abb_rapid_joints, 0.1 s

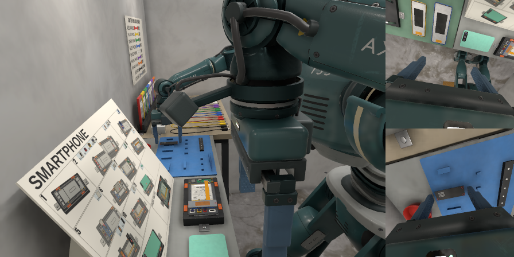R joints 100 64 -115 89 -85 74 -67, 473 -401 846, 0 1 -100, -100 0 0, 82. L joints 140 78 -112 129 115 -105 52, 301 315 1051, 0 0 -100, 0 -100 0, 110. Torso joints 343. Base. Camera 368 562 1248, 1 -94 -35, -100 1 -5
T_ROB_R: MoveAbsJ [100.2,64.0,-115.4,89.4,-84.8,73.9,-66.6], vmax, fine, tool0;
T_ROB_R: g_MoveTo 81.9;
T_ROB_L: MoveAbsJ [139.8,78.5,-112.0,128.7,114.5,-104.9,51.5], vmax, fine, tool0;
T_ROB_L: g_MoveTo 110.0;
Set_torso [342.6];
Set_base [0.0,0.0,0.0];

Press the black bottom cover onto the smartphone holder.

T_ROB_R: MoveAbsJ [99.8,64.0,-115.4,89.3,-85.0,73.4,-66.6], vmax, fine, tool0;
Set_base [-0.1,0.0,0.0];
